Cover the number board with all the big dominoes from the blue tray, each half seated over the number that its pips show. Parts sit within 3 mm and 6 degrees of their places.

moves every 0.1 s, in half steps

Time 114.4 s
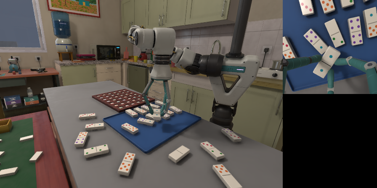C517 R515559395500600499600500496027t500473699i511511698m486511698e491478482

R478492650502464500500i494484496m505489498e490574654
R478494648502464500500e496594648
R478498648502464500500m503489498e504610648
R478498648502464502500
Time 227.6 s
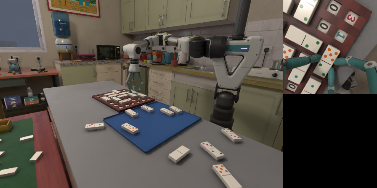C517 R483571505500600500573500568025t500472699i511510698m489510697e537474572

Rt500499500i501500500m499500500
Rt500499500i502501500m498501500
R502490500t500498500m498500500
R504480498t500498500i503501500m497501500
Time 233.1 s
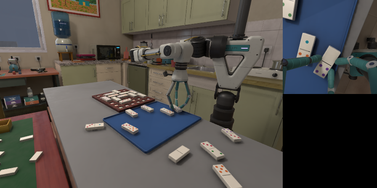C517 R545569434500600500589500545028t500473699i513512697m486511697e490505502

R448436525500496500500i494488497m504491498
R414444539500494500500t500515496i495488497m504490498
R389456551500492500500
R373472558500490500500i495486497m503489498
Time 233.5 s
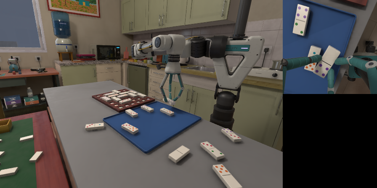C517 R536561437500600500588500547028t500473699i513511698m486511697e492498515

R365484562500490500500
R361492562500490502500i496486497m502489498
R361496564500490502500
R361496564500490502500
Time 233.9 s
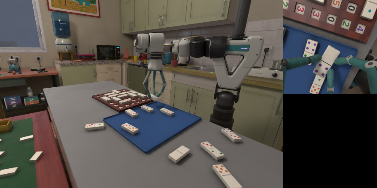C517 R512558448501600500585499552028t500472699i513510698m486510697e500490535

R361496564500490502500i498486497m501490498
R361496562498490502500e539476558
R361496562500490502500
R361496562500490502500m500489499
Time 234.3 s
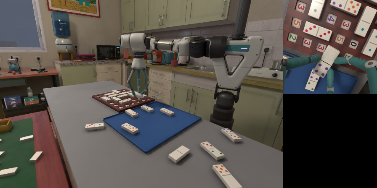C517 R492558456501600500583499556028t500472699i513509698m486509697e506485545

R363496564500490502500
R361496564500490502500
R363498564500490502500
R361498564500490502500
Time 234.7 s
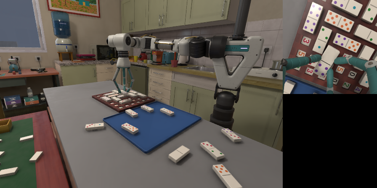C517 R467558467501600500579499561028t500472699i513509698m485509698e507484547

R363498562500490502500
R363500562500490502500
R365504562500490502500
R377512558500490502500
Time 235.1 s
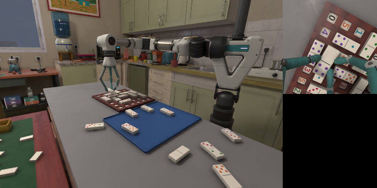C517 R445559476501600500576499565028t500472699i513509698m485509698e504486543

R393520549500492504500
R420526537500494504500
R448530525
R474524512502496502500
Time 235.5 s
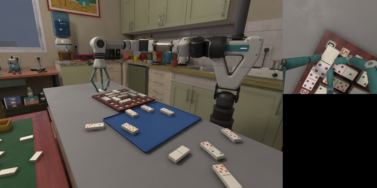C517 R430563482501600499573500568028t500472699i513509698m485509698e501489538

R490512506502498502500
hold
hold
hold
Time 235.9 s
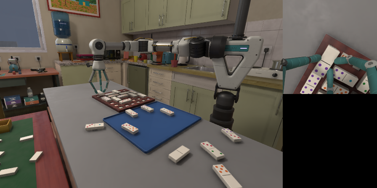C517 R428565483500600500573500569028t500472699i513509698m485509698e501490537

R504508502500498502500
R502516502
R502524502500496500500
R502522500
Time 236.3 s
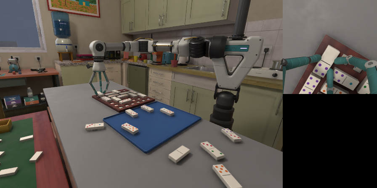C517 R428567483499600500572500569028t500472699i513509698m485509698e501490537

R504520500
R504514500
hold
hold
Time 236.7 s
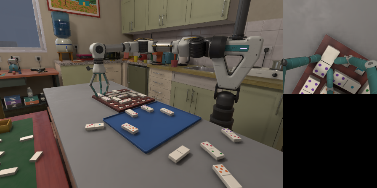C517 R428570483500600500571500570028t500472699i513509698m485509698e501490537

hold
Rt500513497i497493498m501494499
R504496500t500504499i499497499m500497499
Rt500499500i501500500m499500500
Rt500499500i502500500m499500500
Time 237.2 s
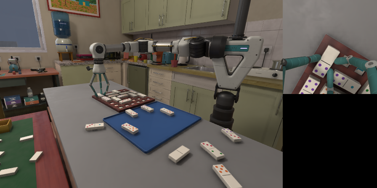C517 R428570483500600500571500570029t500470699i513510698m485510698e501490537

R502490500t500499500i502501500m498501500
R502480500t500498500i503501500m497501500
R506464496t500497500i504501500m496502500
R512450488t500497500m497501500
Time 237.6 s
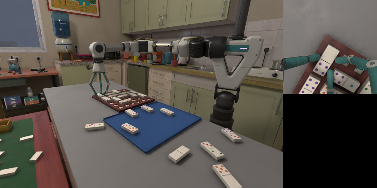C517 R428568483500600500571500570035t500468699i516511698m483511698e501490537

R526444462t500499500i507503501m493503501
R541446433t500501500i507503501m493503501
R559458403500498500500t500503500i507503501
R571470383m497502501
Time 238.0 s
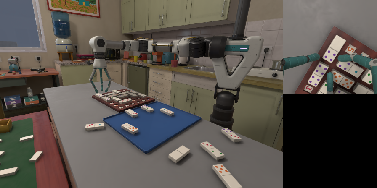C517 R433560475500600500571500570046t500468699i524514699m475514699e500490536

R576482375
R578488371
R578494369500498500500e473520442
R580496369
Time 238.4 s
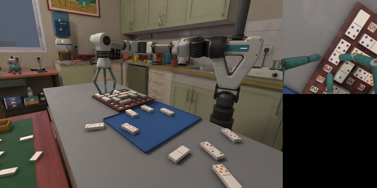C517 R443559458500600500571500571047t500469699i526515699m474515699e496494528

R580496369498496500500
R580496369
R580498369
R580496369500498498500
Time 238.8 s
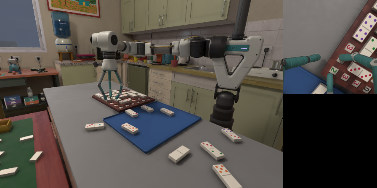C517 R455558437499600500570500572047t500469699i526515699m474515699e492497517

R580498369
R580498369500498500500
R580498369
R580498369498498500500
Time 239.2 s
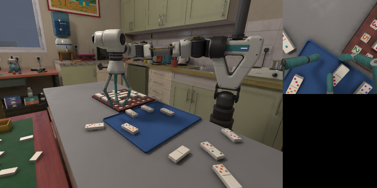C517 R469559414500600500569500572047t500469699i526515699m474515699e489501500

R580504369
R578510373500496500500
R571520385
R563530401e509514412
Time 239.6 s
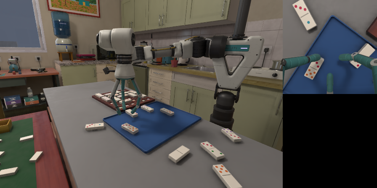C517 R479560397500600500568500573047t500469699i526515699m474515699e489504482

R545538429e509516440
R529540456
R516530478498500500500
hold
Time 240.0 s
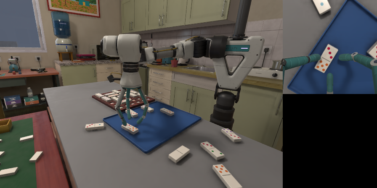C517 R486566385500600500568500574047t500469699i526515699m474515699e491506473

hold
hold
hold
R500506500
R498516500500498500500
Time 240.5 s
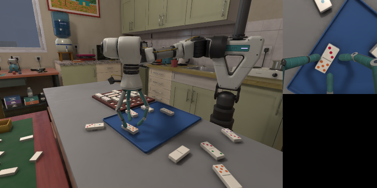C517 R487567384500600500567500574047t500469699i526515699m474515699e491507473

R498522500
R500520500
R502512500
hold
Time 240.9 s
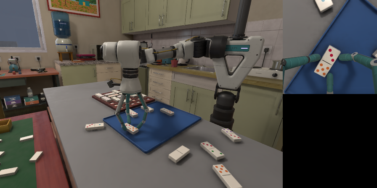C517 R486571384500600500567500574047t500469699i526515699m474515699e491508473

hold
hold
hold
R504500500t500504500i497498500m504497500
hold
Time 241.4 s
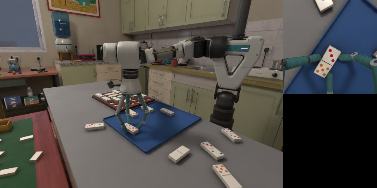C517 R486572384500600500567500574044t500471699i524514699m476514699e491508473

Rt500504501i497498501m504497500
Rt500499501i497498501m504497500
Rt500499500i496498500m500499500
Ri495497500
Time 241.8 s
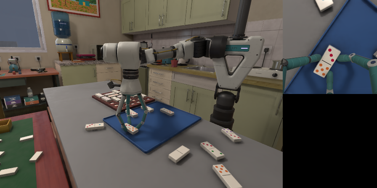C517 R486572384500600500567500574039t500471700i521513700m478512700e491508473

R502498502i495497500m499501500
Ri496497500
R502494502i495496500
R502486500t500504499i496497498m504498499
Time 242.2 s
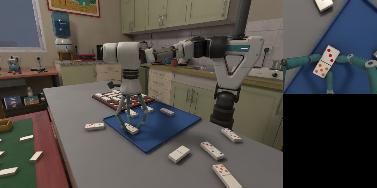C517 R486572384500600500567500574037t500470700i517511700m478513700e491508473

R502472500t500509498i490494496m511494497
R502456504t500515496i485490493m517490494
R494440524500502500500i484489493m515491494
R485434548t500516496i487488495m509492497
